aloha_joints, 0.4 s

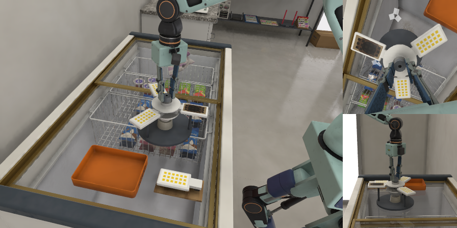R joints 8 35 -3 82 2 64 39, 583 -99 157, 0 0 -100, 77 64 0, 30. Torso joints 337. Base. Camera 463 568 605, 12 -78 -62, -98 -19 6
[0.143, 0.608, -0.052, 1.424, 0.034, 1.112, 0.673, 0.22, 0.337, 0.000, 0.000, 0.000]

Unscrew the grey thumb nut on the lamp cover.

[0.268, 0.609, 0.132, 1.425, -0.083, 1.110, -0.122, 0.15, 0.337, 0.000, 0.000, 0.000]
